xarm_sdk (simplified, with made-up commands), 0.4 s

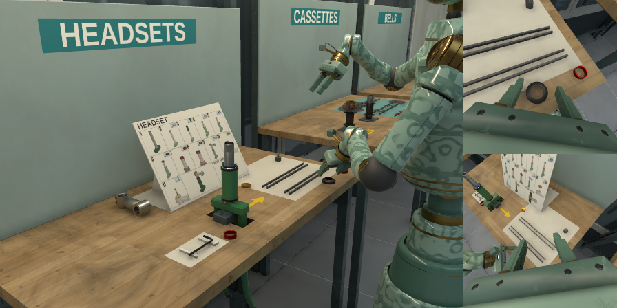R 459 -211 1115, 51 40 -76, 62 -79 0, 53. L 372 -82 840, 42 -50 -75, -78 -63 -1, 64. Base. Camera 165 1318 1349, 37 -88 -30, -92 -39 -1
right.set_servo_cartesian([459.2, -211.0, 1114.6, 179.7, -40.7, 38.4])
right.set_gripper_position(407)
left.set_servo_cartesian([372.0, -81.6, 839.9, -179.1, -41.2, -51.4])
left.set_gripper_position(494)
base.move(0.0, 0.0, 0.0)

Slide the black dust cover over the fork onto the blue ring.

right.set_servo_cartesian([459.1, -210.9, 1114.6, 179.7, -40.7, 38.4])
left.set_servo_cartesian([372.1, -80.5, 827.6, -179.2, -41.2, -51.4])
base.move(-0.1, 0.0, 0.0)
